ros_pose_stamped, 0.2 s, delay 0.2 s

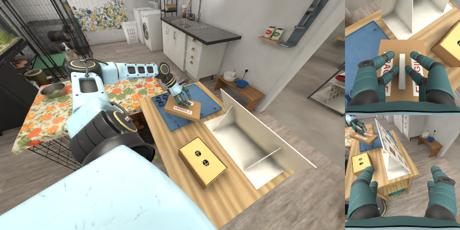R 476 -285 303, 47 73 -49, 84 -54 -2, 112, tips 19 -66 131, 19 66 131, -19 66 131, -19 -66 131. L 474 399 168, 39 -52 -76, -78 -63 3, 30, tips 18 23 132, 19 -24 131, -19 -13 132, -19 12 132. Base. Head 52 49. Camera 101 62 618, 41 52 -75, 78 -62 0
right_pose: {position: {x: 0.4764, y: -0.2852, z: 0.3027}, orientation: {x: -0.761, y: -0.408, z: -0.440, w: 0.247}}
right_gripper: {position: 0.1117}
right_thumb: {thumb_x: 0.0186, thumb_y: -0.0659, thumb_z: 0.1312}
right_index: {index_x: 0.0186, index_y: 0.0657, index_z: 0.1312}
right_middle: {middle_x: -0.0186, middle_y: 0.0657, middle_z: 0.1312}
right_ring: {ring_x: -0.0186, ring_y: -0.0657, ring_z: 0.1312}
left_pose: {position: {x: 0.4741, y: 0.3987, z: 0.1675}, orientation: {x: 0.849, y: -0.401, z: 0.304, w: 0.162}}
left_gripper: {position: 0.0304}
left_thumb: {thumb_x: 0.0181, thumb_y: 0.0230, thumb_z: 0.1316}
left_index: {index_x: 0.0186, index_y: -0.0236, index_z: 0.1311}
left_middle: {middle_x: -0.0186, middle_y: -0.0134, middle_z: 0.1323}
left_ring: {ring_x: -0.0186, ring_y: 0.0120, ring_z: 0.1324}
base: {forward: 0.0000, left: 0.0000, turn_left: 0.000}
head: {pan: 0.899, tilt: 0.852}

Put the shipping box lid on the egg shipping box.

right_pose: {position: {x: 0.4763, y: -0.2855, z: 0.3027}, orientation: {x: -0.761, y: -0.408, z: -0.440, w: 0.247}}
left_pose: {position: {x: 0.4155, y: 0.3131, z: 0.1698}, orientation: {x: 0.767, y: -0.520, z: 0.280, w: 0.252}}
left_gripper: {position: 0.0306}
left_index: {index_x: 0.0186, index_y: -0.0235, index_z: 0.1311}
left_middle: {middle_x: -0.0186, middle_y: -0.0018, middle_z: 0.1280}
left_ring: {ring_x: -0.0186, ring_y: -0.0001, ring_z: 0.1279}
